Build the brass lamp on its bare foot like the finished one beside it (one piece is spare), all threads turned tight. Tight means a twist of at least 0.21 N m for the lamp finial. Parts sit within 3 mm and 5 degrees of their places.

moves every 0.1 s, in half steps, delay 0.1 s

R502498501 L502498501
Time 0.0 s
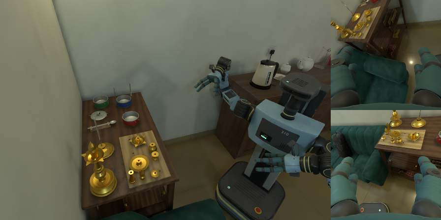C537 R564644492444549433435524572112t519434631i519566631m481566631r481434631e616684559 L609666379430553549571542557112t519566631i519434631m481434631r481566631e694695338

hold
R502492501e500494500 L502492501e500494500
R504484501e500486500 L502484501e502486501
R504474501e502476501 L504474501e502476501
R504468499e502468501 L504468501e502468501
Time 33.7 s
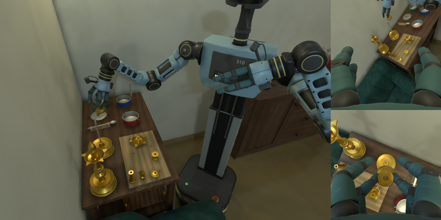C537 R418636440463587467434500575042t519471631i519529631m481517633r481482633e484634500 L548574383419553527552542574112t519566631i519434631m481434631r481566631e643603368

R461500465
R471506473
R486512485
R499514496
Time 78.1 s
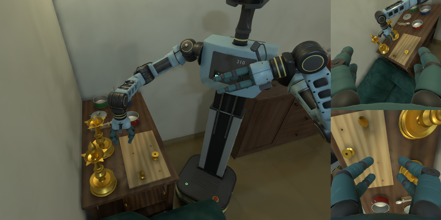C537 R453668412500600495402499479043t519471631i519530631m481529631r481471631e474619489 L549574383419553527552542574112t519566631i519434631m481434631r481566631e643603368

R533538471504456501500
R533538471502454501500
R531538471502454501500
R531538471502454501500
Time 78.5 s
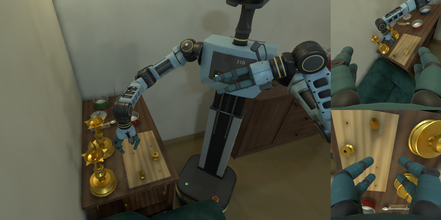C537 R459676406500600498414499449043t519471631i519530631m481529631r481471631e477622481 L549574383419553527552542574112t519566631i519434631m481434631r481566631e643603368

R531536471502456501500
R531536471500456500500
R531538471500454500500
R531538471499454502500
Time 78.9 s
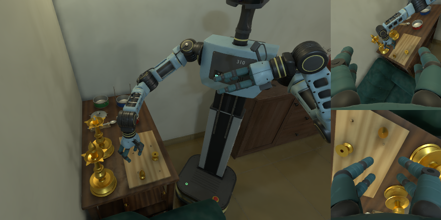C537 R464682401501600499429500430043t519471631i519530631m481529631r481471631e479623477 L549574383419553527552542574112t519566631i519434631m481434631r481566631e643603368

R531536471499456502500
R531534473501458503500
R524528479502466501500
R518520485500476500500
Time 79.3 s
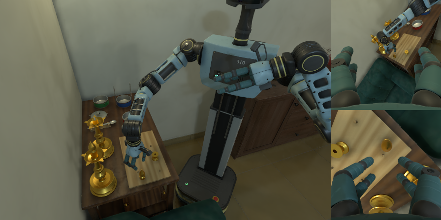C537 R470690395500600500453500412043t519471631i519530631m481529631r481471631e484625470 L549574383419553527552542574112t519566631i519434631m481434631r481566631e643603368

R509510493500486500500
hold
R502498501
hold
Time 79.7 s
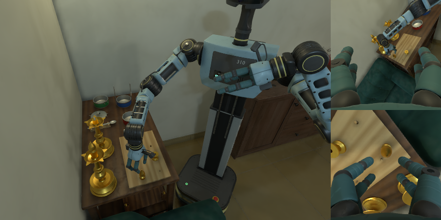C537 R471691393500600501459501409043t519471631i519530631m481529631r481471631e485625468 L549574383419553527552542574112t519566631i519434631m481434631r481566631e643603368

hold
hold
hold
hold
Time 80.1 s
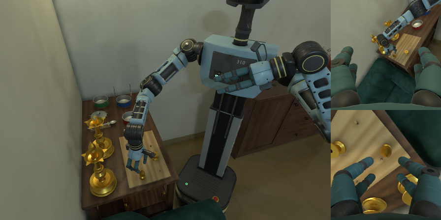C537 R471691393500600500458500409043t519471631i519530631m481529631r481471631e485625468 L549574383419553527552542574112t519566631i519434631m481434631r481566631e643603368

R499498504
hold
hold
hold
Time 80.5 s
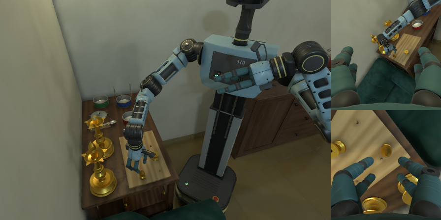C537 R470691393500600500458500409043t519471631i519530631m481529631r481471631e485625468 L549574383419553527552542574112t519566631i519434631m481434631r481566631e643603368

R501508503
R502518501
R502536501
R500548500
